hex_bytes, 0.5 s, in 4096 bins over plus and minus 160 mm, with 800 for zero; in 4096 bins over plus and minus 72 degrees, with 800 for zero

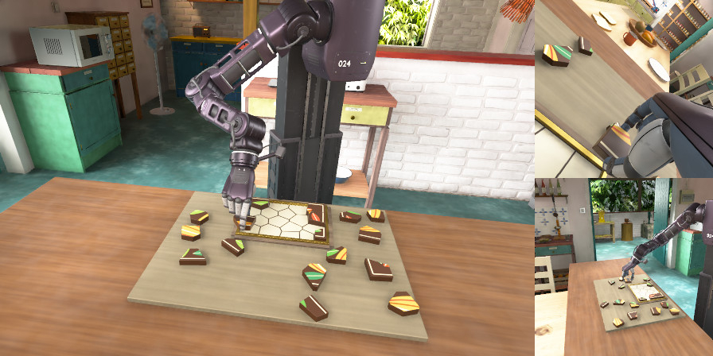R -34 426 589, 0 100 -1, -13 -1 -99, 23, tips 13 15 104, 12 63 106, 5 38 53, -9 36 47, -18 35 43. Base. Camera 497, 2 48 88, 100 -4 0

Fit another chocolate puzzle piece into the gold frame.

C0236184380680A79CE82800800800800800800800800800800800800800800800800800800
